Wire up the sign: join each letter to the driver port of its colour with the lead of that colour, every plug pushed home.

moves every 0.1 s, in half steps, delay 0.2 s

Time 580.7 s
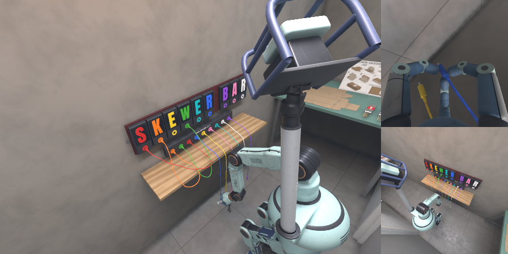C534 R526837462450581530431441541023t500478631i516509630m484509630e552699450

hold
hold
hold
hold
hold
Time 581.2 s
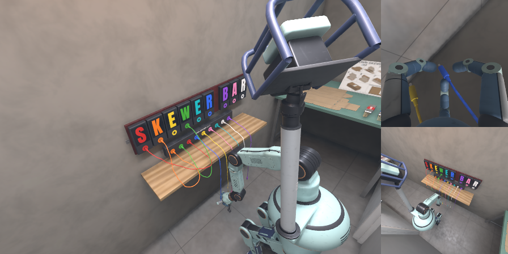C534 R526837462450581530431441541035t500474633i522513633m478513633e552699450

hold
hold
hold
hold
hold
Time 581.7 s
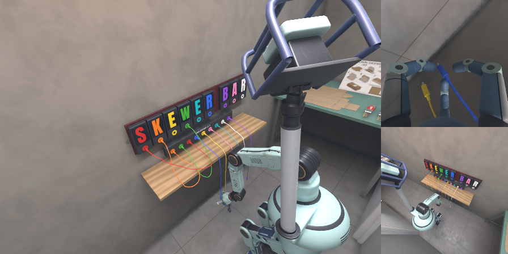C534 R526837462450581530431441541035t500474633i522513633m478513633e552699450

hold
hold
R500500502t500507500i496497500m504497500
R497500506
Ri496497500m505498500
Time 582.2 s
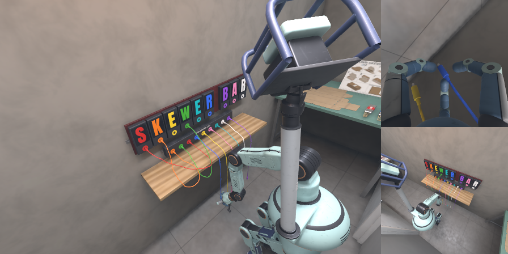C534 R526837462450581530431441541035t500475633i522513633m478513633e552699450

Rt500503500i495498500m505498500
Rt500503500i495498500m505498500
Ri495498500m505497500
Rt500504500i495497500m505497500
Rt500504500i496497500m505497500
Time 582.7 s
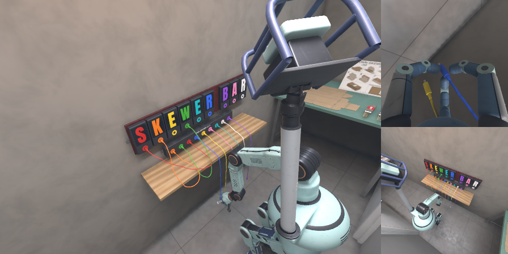C534 R526837462450581530431441541018t500483633i515509633m485509633e553699450

Rt500504500i495497500m505497500
R500498500t500504500i500500499m500500499
R500496500t500506495i490495492m510495492
R500492500t500512490i481490483m519489483
R500488500t500516486i476486476m524486476
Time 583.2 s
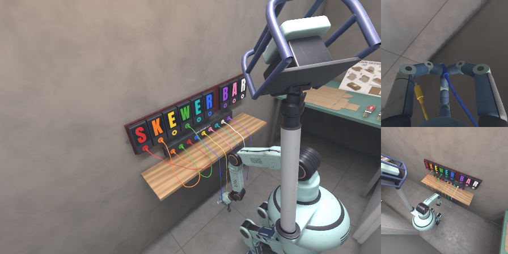C534 R526836463450581530431441541010t500488633i512507633m489506633e552699450

R500486500i477487478
R500490500m523488478
hold
hold
hold
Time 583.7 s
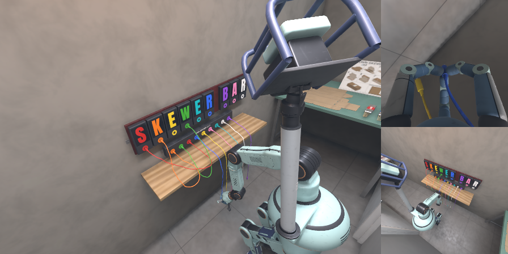C534 R526834462450581530431441541007t500489631i511506632m490505632e552696451

hold
hold
hold
hold
hold
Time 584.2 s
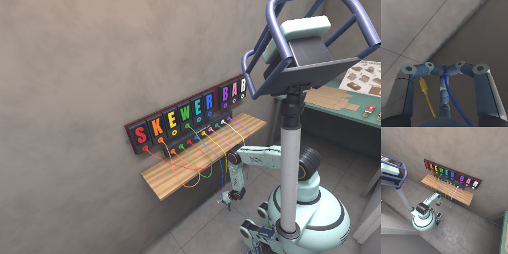C534 R526834462450581530431441541007t500489631i511506632m490505632e552696451

hold
hold
hold
Ri476488478m524489478
hold
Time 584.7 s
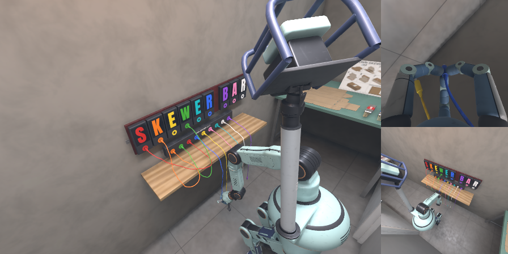C534 R526834462450581530431441541007t500489631i511506632m490505632e552696451

hold
hold
hold
hold
hold
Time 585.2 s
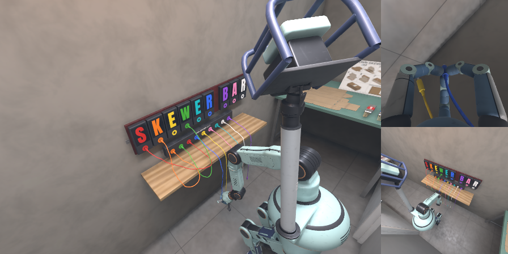C534 R526834462450581530431441541006t500490631i511506632m490505632e552696451

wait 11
Ri476489477m524490477
hold
hold
hold
hold
hold
hold
hold
hold
R502490500502496500500
R504480499504488499500t500516487i474487474m526488474
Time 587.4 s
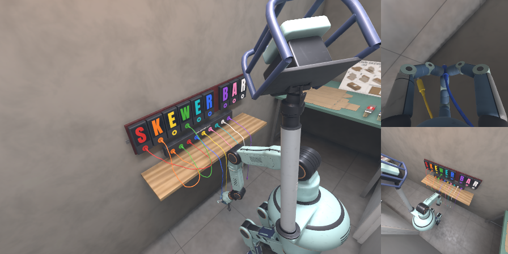C534 R526834462450581530431441541006t500490631i511506632m490506632e552696451

R510464500508480499500t500516486i474487473
R514450500512472500500m527488473
R514440498516468499500
R514436498518466499500
R516436499518466501500
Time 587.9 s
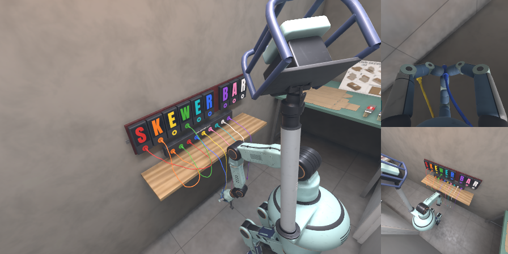C534 R528826462446579528425439528006t500490631i511506632m490506632e553690455

R518434499520468503500
R516432499521468506500
R516434499521468506500
R516434499523470508500
R518434499523472508500
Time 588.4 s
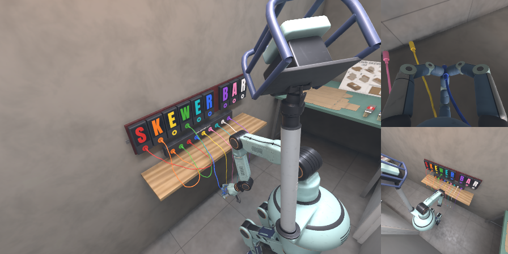C534 R532808462437574524423437492006t500490631i511507632m491506632e558677464

R519432497525472508500t500518485i473484473m526484473
R517432497527474511500
R516432499527476511500
R518430499529478511500
R518432499529478511500t500520483i473484471m527485471
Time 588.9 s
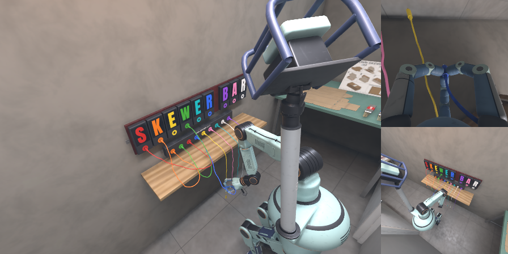C534 R537789461426564522434438457006t500490631i510506632m490505632e568667472

R519432497531480511500
R519434497530482513500
R518430499532482513500
R516432499532484513500
R517432497534486514500
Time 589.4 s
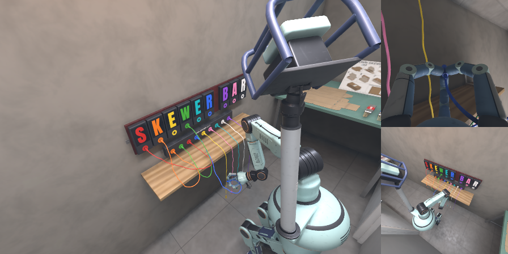C534 R542770460416550523451449430006t500489632i511505633m490505633e579658477

R517434497534488514500
R518434499534490514500
R518430501534492514500
R516428503532492513500
R513420508529494509500
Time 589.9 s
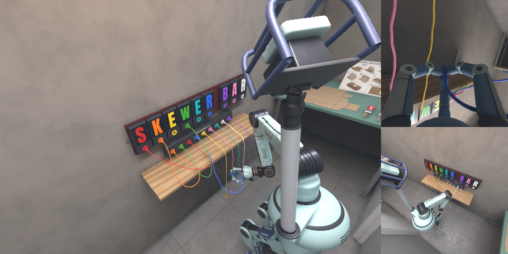C534 R546750460409532525465470411006t500489632i511505633m490505633e590651479

R512420514525494506500
R506450511515496505500
R501484504
hold
hold
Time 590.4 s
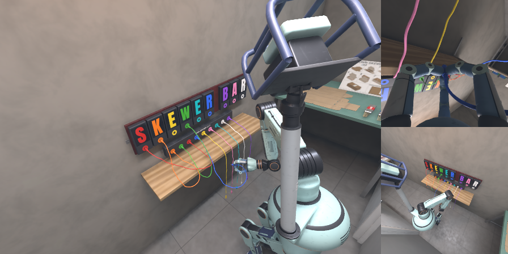C534 R550731462405519526472491404006t500489632i511505633m490505633e598639479

hold
hold
hold
R504456513510498500500
R508410526522494500500
R510394528529492499500
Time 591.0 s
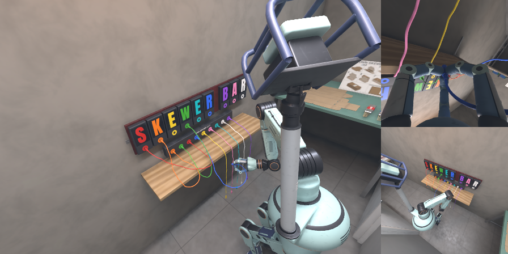C534 R549731462405519526472490404006t500489632i511505633m490505633e598639479

R510396528531492499500
R509396530533492497500
R510400528535492496500
R508404526537492496500
R508410526537492496500
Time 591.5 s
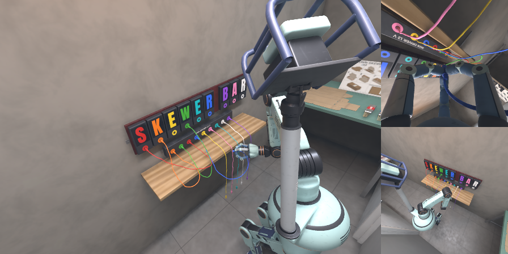C534 R552704470404514524478516404006t500489632i511505633m490505633e602609469

R508416524537492496500
R507420521537492494500
R507422521536492492500
R506426523536494492500
R498438526533498495500
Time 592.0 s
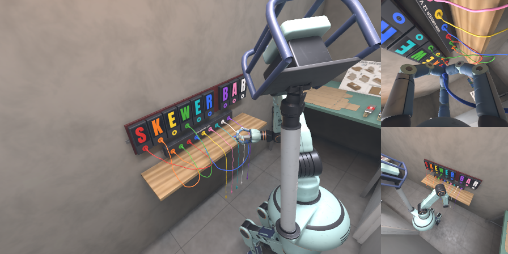C534 R554681476403512521486547413006t500489632i511505633m490505633e603586451

R489454531531506497500
R477474539529516497500
R466492543527524498500
R460500548525528498500
R457504550525528498500
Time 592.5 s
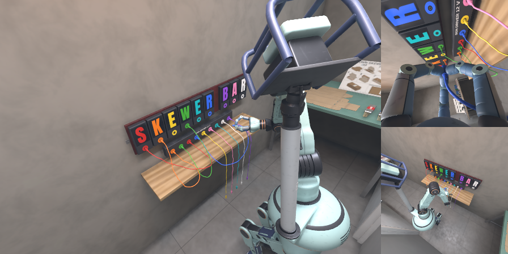C534 R552664485404511527490574434006t500489632i511505633m490505633e600576438

R455506551525530496500
R455506551523530494500
R455506551524530492500
R455506551524530490500
R455506551522528489500
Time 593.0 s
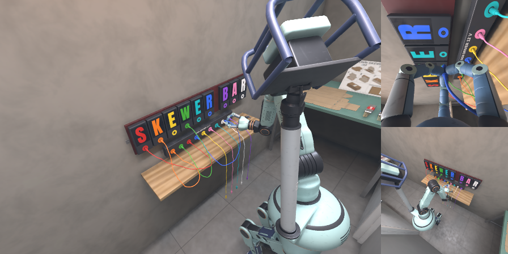C534 R541664499415504552478588458006t500489632i511505633m490505633e591578440

R455506553520528489500
R457504550513522492500
R462504544509514495500
R472504534
R482502523500504500500
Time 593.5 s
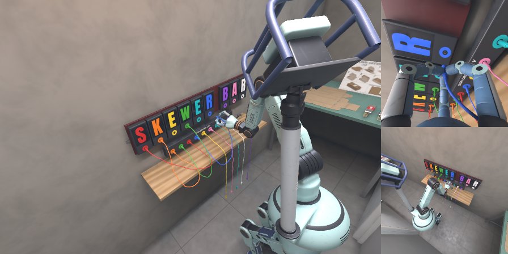C534 R530665513429499570479596480006t500489632i511505633m490505633e579583441

R492500509
hold
hold
hold
hold
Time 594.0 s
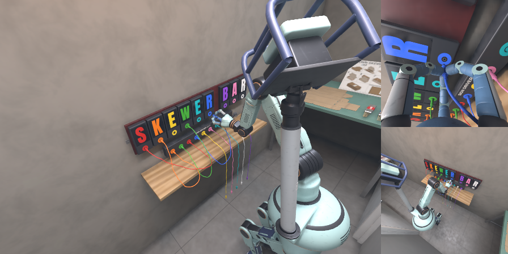C534 R524665519433498574479596483006t500489632i511505633m490505633e577585443

R495500505497502495500t500522481i471484467m529484467
R488498512493504493500t500523479i469483464m530483464
R483496517491504492500i469483463m531483463
R480496521491504492500t500523478
R482498521493504495500
R485500518m531483462
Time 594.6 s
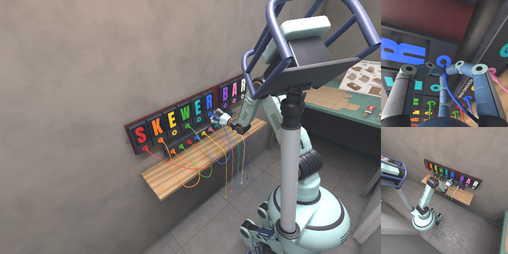C534 R522665522435505575483596479006t500490632i511505633m490505633e577583440

R485498518
R482500521
R484502522
R487502518
hold
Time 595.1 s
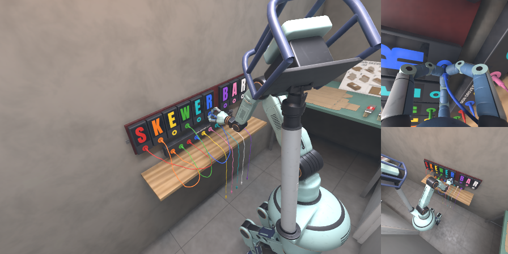C534 R519665526436508576484596476006t500490631i511506632m490505633e576583440

hold
R495502507
R502500498
R504500499
hold
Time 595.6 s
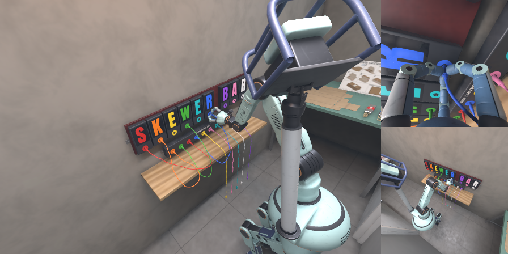C534 R519665526436508576484596476006t500490631i511505633m490505633e576583440

hold
R502500498t500513490i481489484m519489483
Rt500499500i499500500m501500500
Rt500498500i501501500m499501500
Rt500496500i503502500m497502500
Rt500490500i508505499m491506499
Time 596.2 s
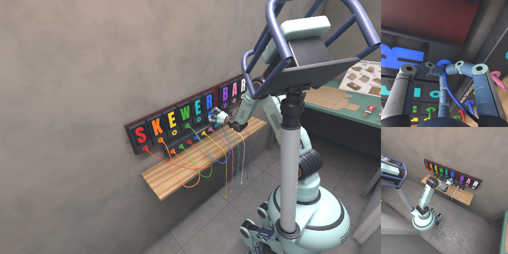C534 R519665525436508576484596477007t500489632i511505633m489505633e576583439

Rt500480501i520512500m480513499
Rt500481503i517510502m482511502
Rt500488503i511507503m489507503
Ri503502502m497502502
hold
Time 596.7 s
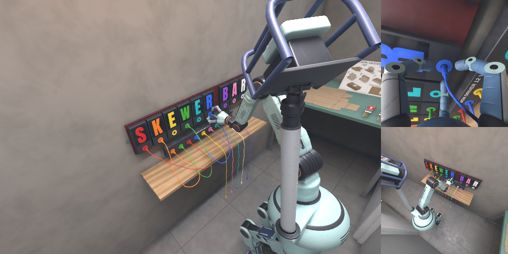C534 R519665525436508576484596477049t500468634i529516634m471517634e576583439

R503500496
R510500488
R523500473
R535502459
R543506450494500497500
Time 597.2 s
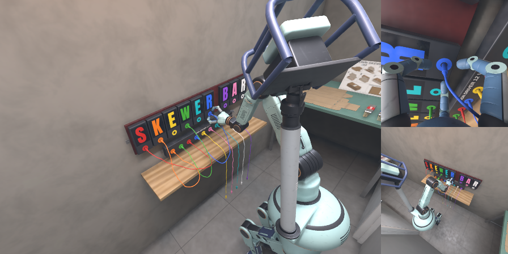C534 R521665523436508576484596477053t500466636i530517636m470517636e576582439

R543514450487502492500
R542520456482504487500
R543528463475504482500
R542534466471506479500
R542538466469508479500
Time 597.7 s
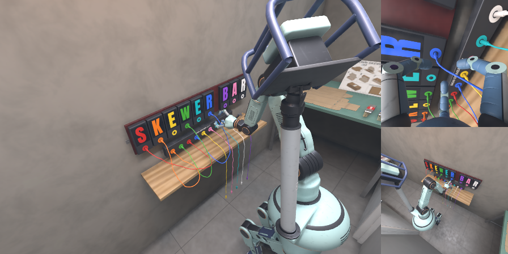C534 R532668511438521576491594467053t500466636i530517636m470518636e581576432

R542538466469508479500
R542536466469508479500
R542536466469508477500
R540536466469508477500
R540536468469508477500
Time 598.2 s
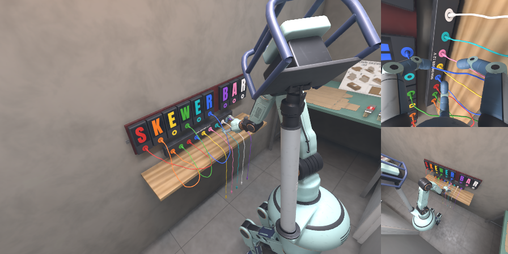C534 R544680502451553569505581442053t500466636i530517636m470518636e587569421

R542538468471510477500
R542538468472510475500
R537536470472508475500
R537536470472508475500
R536538469471510477500
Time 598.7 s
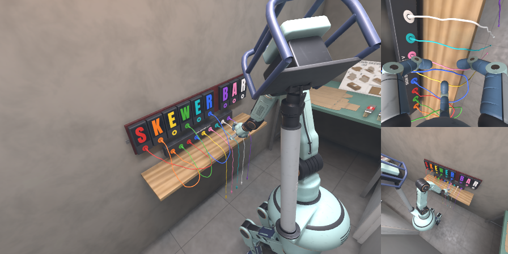C534 R556691492471579554515560421053t500466636i530517636m470518636e589567415

R528546468472512483500
R514560466475516492500
R500576462477522502500
R489586458482526511500
R483596455484528513500
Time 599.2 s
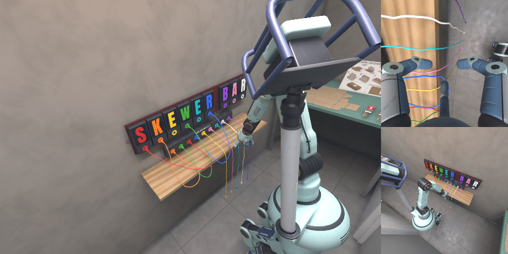C534 R564704483488593535511537408053t500466636i530517636m470518636e586569420

R481596454486528514500
R482598452486528512500
R481596454488528510500
R481596454488526508500
R481596454491526507500
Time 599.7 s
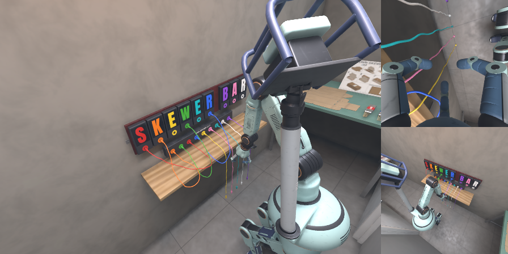C534 R559731470485596525482522404053t500466636i530517636m470518636e575583439

R481598454493524505500
R481596454497522504500
R481598454499520504500
R481594454502518502500
R481596454504516503500
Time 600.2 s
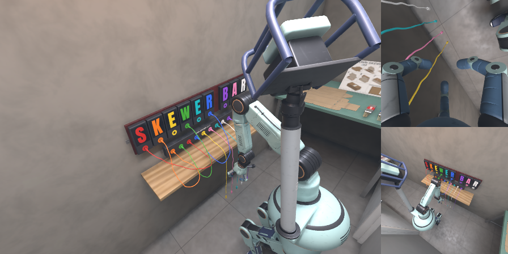C534 R554758457486596523459515410053t500466636i530517636m470518636e557608452

R482598452506514503500
R482598463510514504500
R483596481513514504500
R484596501515516505500
R482596521515518505500
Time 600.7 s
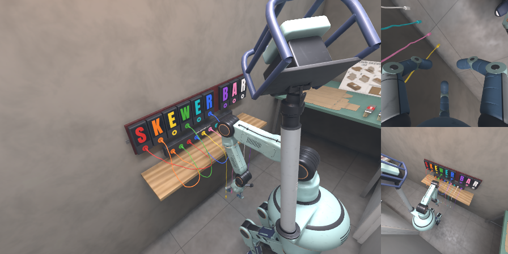C534 R549783446487595529447518417053t500466636i530517636m470518636e538641449

R482596536517520505500
R483596542519522507500
R483598542519524509500
R485590542518522511500
R488576535517518509500
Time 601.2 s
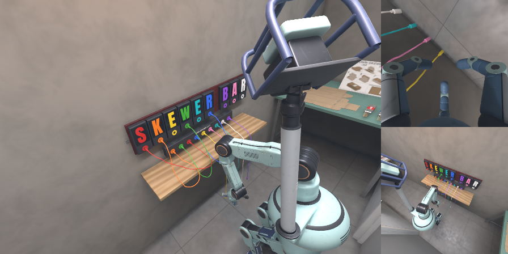C534 R545810453490588546432527432053t500466636i530517636m470518636e533671443

R492554523513512508500
R494528513507506505500
R497510506
hold
hold
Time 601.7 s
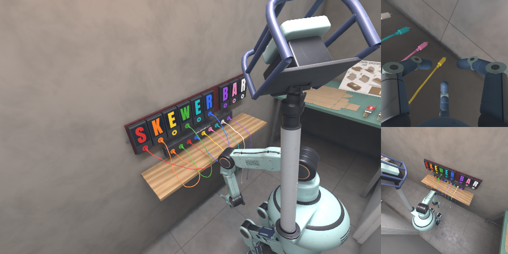C534 R542827461491581558421530446053t500466636i530517636m470518636e536691438

hold
R496502512t500505497i496498497m504497497
R494506523500502500500
R490512535i496498498m504498498
R487516542i497498499m503498499
R490520537i496498500m504498500
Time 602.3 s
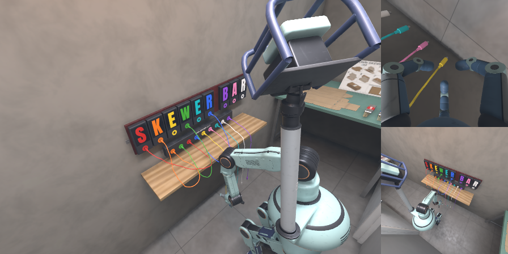C534 R541828464491581558421530447046t500470633i527516634m473516633e537691439

R494522525t500501500
R496526513i495497498m504498498
R497524508t500511495i484491491m516491491
R499520504t500505498i494497497m505497497
R500514502t500500501i504502502m496502502
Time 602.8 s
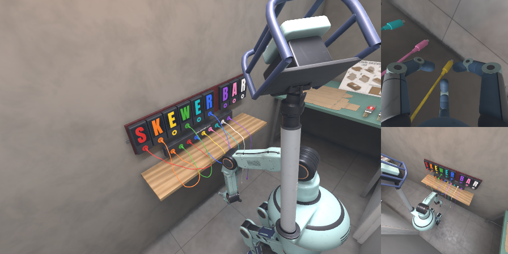C534 R539834472491581558421530447035t500472633i521512632m479512632e542696441

hold
hold
hold
hold
R502500500t500506500i496498500m504498500
hold
